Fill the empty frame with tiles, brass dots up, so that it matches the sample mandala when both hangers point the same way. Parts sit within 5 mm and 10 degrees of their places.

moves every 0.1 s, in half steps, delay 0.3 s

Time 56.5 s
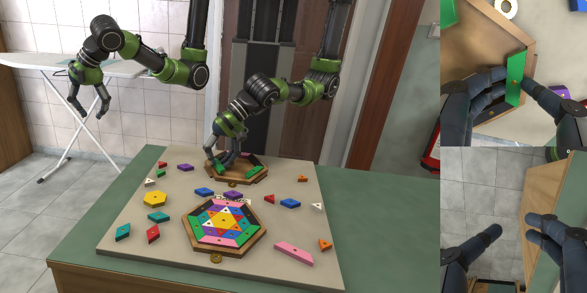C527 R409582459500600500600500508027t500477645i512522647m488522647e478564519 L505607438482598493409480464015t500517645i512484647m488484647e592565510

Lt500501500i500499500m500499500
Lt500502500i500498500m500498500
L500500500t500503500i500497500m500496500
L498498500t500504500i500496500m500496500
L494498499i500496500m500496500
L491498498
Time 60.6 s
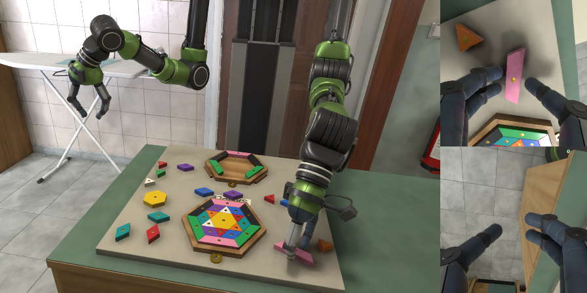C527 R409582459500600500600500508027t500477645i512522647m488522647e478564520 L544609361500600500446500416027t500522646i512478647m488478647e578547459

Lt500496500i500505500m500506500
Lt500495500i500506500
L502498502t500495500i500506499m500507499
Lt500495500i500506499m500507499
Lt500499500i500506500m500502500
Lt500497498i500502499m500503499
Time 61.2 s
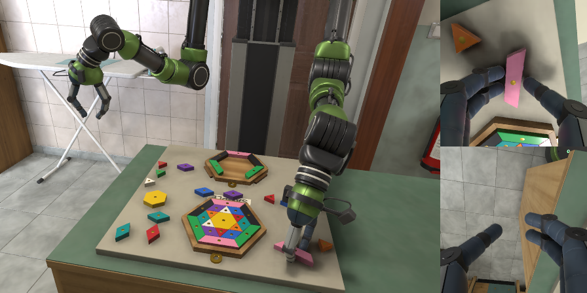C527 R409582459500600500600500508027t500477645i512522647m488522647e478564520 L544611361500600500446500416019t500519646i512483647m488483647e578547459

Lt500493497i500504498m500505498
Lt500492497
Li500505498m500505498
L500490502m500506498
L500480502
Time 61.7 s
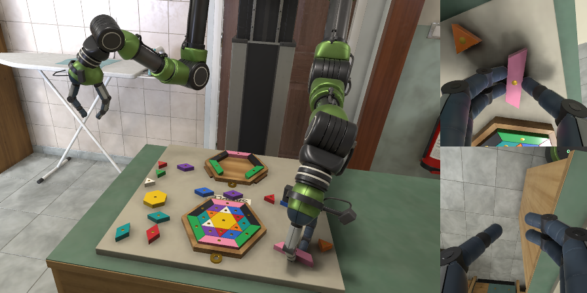C527 R409582459500600500600500508027t500477645i512522647m488522647e478564520 L544611361500600500446500416016t500518645i512484647m488485647e578547459

L500466502
L501458504498502500500
L500464510496516501500
L496476519492538502500
L491484533485572499500
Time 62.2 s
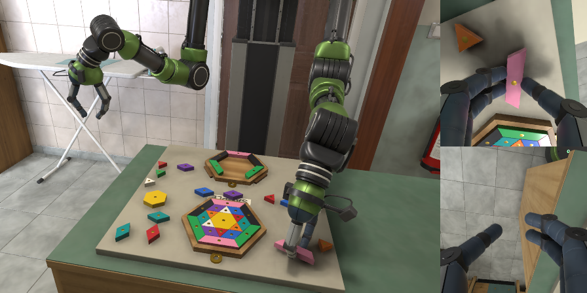C527 R409582459500600500600500508027t500477645i512522647m488522647e478564520 L544607361500600500446500416015t500517645i512484647m488485647e578547459

L485486544477600499500
L482482551471620496500
L481484555468628495500
L479484556467630491500
L477486556466630485500
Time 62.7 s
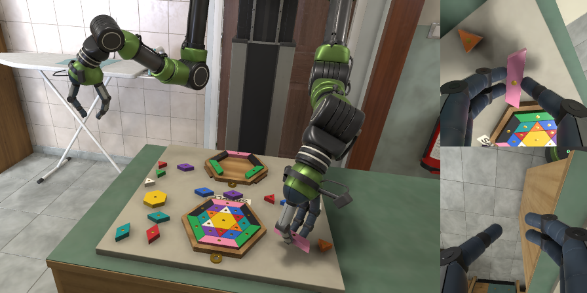C527 R409582459500600500600500508027t500477645i512522647m488522647e478564520 L543603366499600491417494445015t500517645i512484647m488485647e581551465

L477488556465630481500
L478488558462628476500
L478492558461626470500
L480494560458624466500
L480496558457622460500
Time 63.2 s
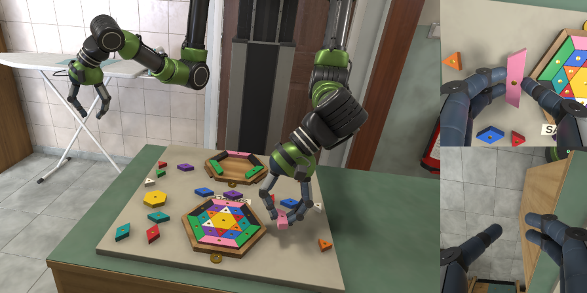C527 R409582459500600500600500508027t500477645i512522647m488522647e478564520 L538600376491595471406501533015t500517645i512484647m488485647e582554470

L480498558454620457500
L478498558453616453500
L480498558452614449500
L480498558453612445500
L480496558456612440500
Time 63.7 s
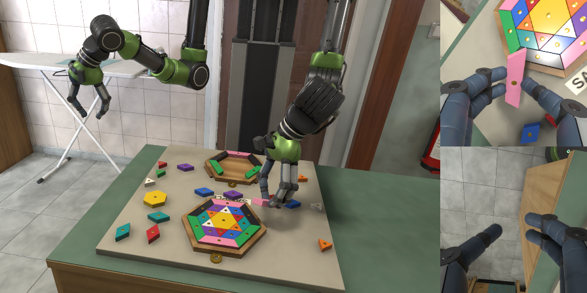C527 R409582459500600500600500508027t500477645i512522647m488522647e478564520 L534599386482588455459535584015t500517645i512484647m488485647e581557477

L478496558463612434500
L477496556471612431500
L477498554476610427500
L477496552482610426500
L479498554486612425500
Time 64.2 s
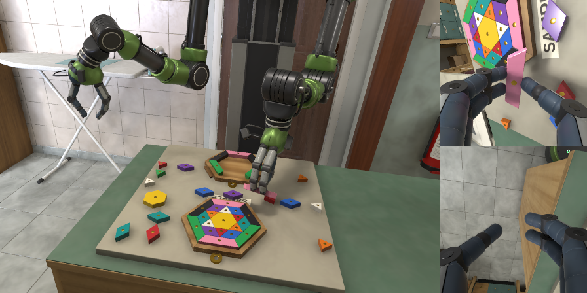C527 R409582459500600500600500508027t500477645i512522647m488522647e478564520 L529598397474580446545560566015t500517645i512484647m488485647e580561488

L479498554490614426500
L481502553493614430500
L480504551496616433500
L480508551496618435500
L478508552497620439500
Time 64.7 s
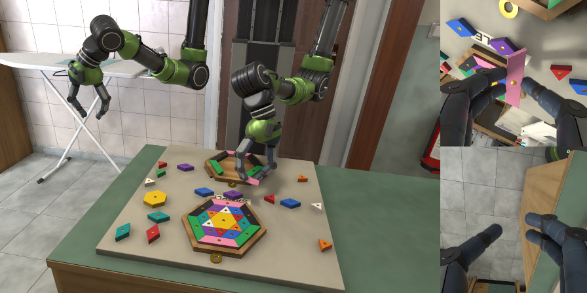C527 R409582459500600500600500508027t500477645i512522647m488522647e478564519 L524598409477587457597521491015t500517645i512484647m488485647e579562497

L479510554500622443500
L480512551503622446500
L482518551504620450500
L483520545505612456500
L485516536505590468500
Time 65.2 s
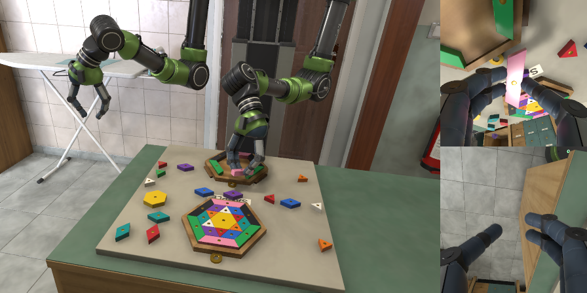C527 R409582459500600500600500508027t500477645i512522647m488522647e478564519 L520600419486594470565485425015t500517645i512484647m488485647e582564503

L489510525506564478500
L495504515504536489500
L500502508501518496500
hold
hold
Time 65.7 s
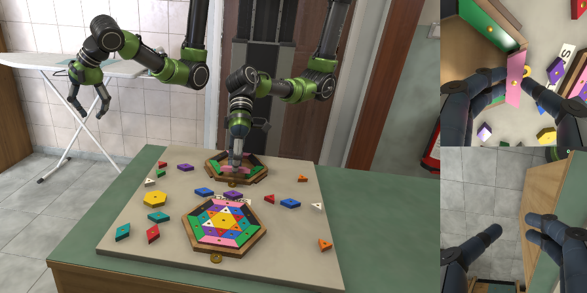C527 R409582459500600500600500508027t500477645i512522647m488522647e478564519 L516603427497598480493480402015t500517645i512484647m488485647e588564507

hold
hold
hold
L502506502
L505514503502502500500
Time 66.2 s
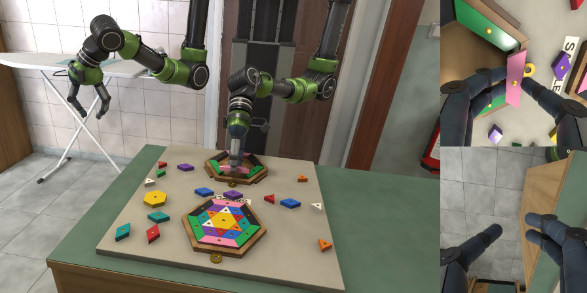C527 R409582459500600500600500508027t500477645i512522647m488522647e478564519 L516604428497598481485480403015t500517645i512484647m488485647e589564508

L505518505
L504516507
L502512508
L501508506
hold
hold
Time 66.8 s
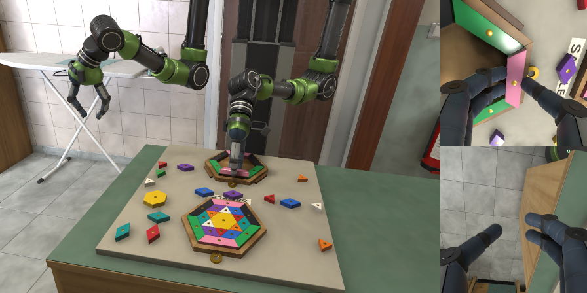C527 R409582459500600500600500508027t500477645i512522647m488522647e478564519 L516607429497598482484481403015t500517645i512484647m488485647e589564508

L502500502
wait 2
L502500502t500497499i500503499m500503499
L502502502t500499500i500500501m500501500
Lt500502500i500498500m500498500
L502502502t500503500i500497500m500497500
L502500500t500504500i500496500m500496500
